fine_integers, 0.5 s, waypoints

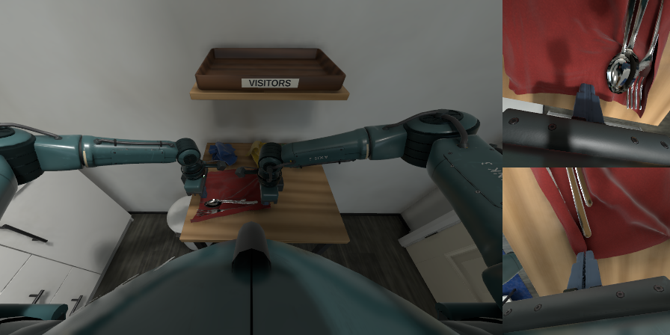R 411 -50 29, 0 0 -100, 100 3 0, 2. L 446 175 13, -1 -1 -100, -100 -1 1, 0. Base. Head 0 48. Camera 108 0 536, 67 0 -74, 0 -100 0
41056,-4975,2914,21910,22513,88,168,44641,17491,1334,22183,-22069,36,0,0,0,0,11,8376

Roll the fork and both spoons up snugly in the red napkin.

41066,-4980,2899,21918,22506,84,279,44702,18936,1129,22172,-22095,32,428,-18,-15,-1,34,8361
